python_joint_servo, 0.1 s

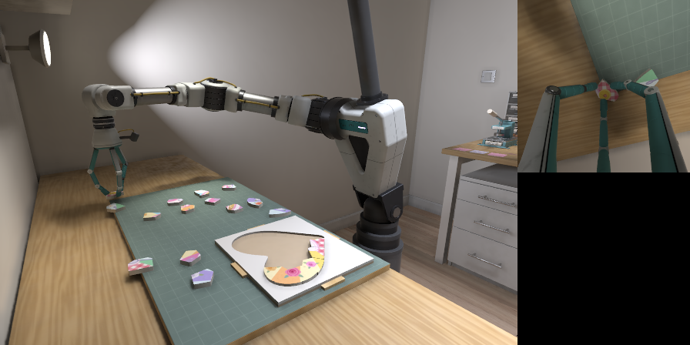R joints 121 36 -105 62 104 -90 -24, 789 -346 842, 0 1 -100, 67 74 1, 30, tips 0 -20 199, 19 10 199, -20 11 200. Torso joints 159. Base. Camera 770 706 1169, -40 -87 -28, -90 43 -3
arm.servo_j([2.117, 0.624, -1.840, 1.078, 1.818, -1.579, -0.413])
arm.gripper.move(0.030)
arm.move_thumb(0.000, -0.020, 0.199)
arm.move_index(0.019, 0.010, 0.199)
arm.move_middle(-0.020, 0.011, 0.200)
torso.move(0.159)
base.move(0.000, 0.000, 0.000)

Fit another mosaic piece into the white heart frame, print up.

arm.servo_j([2.188, 0.674, -1.858, 1.273, 1.843, -1.576, -0.391])
arm.gripper.move(0.016)
arm.move_thumb(0.000, -0.012, 0.197)
arm.move_index(0.007, 0.004, 0.196)
arm.move_middle(-0.008, 0.005, 0.196)
